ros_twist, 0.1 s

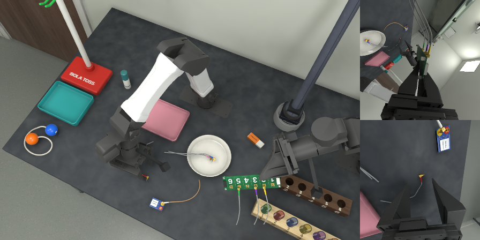R 408 -363 40, 19 11 -98, 98 3 20, 56. L 327 -31 231, 56 -74 -37, 60 6 80, 4. Camera 625 -123 1048, -39 -20 -90, -44 90 -1

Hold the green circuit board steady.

right_twist: {linear: {x: 0.000, y: 0.000, z: 0.000}, angular: {x: 0.00, y: 0.00, z: 0.00}}
right_gripper: {position: 0.056}
left_twist: {linear: {x: 0.000, y: 0.000, z: 0.000}, angular: {x: 0.00, y: 0.00, z: 0.00}}
left_gripper: {position: 0.000}
